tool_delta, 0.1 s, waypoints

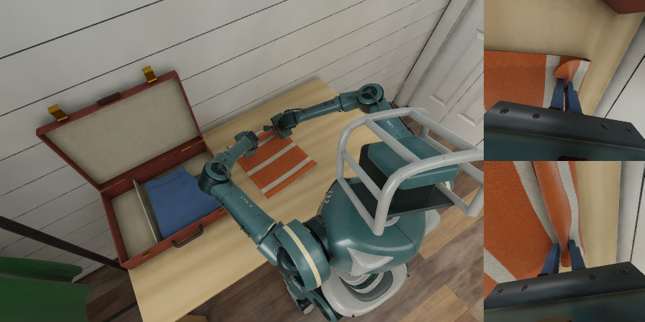R 77 976 797, -25 86 44, -42 -51 75, 19. L -92 976 702, -25 86 44, -42 -50 75, 5. Base. Camera 1006, -8 84 54, 100 9 0

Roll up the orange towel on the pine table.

R500505501501500500515 L500500500500500500499
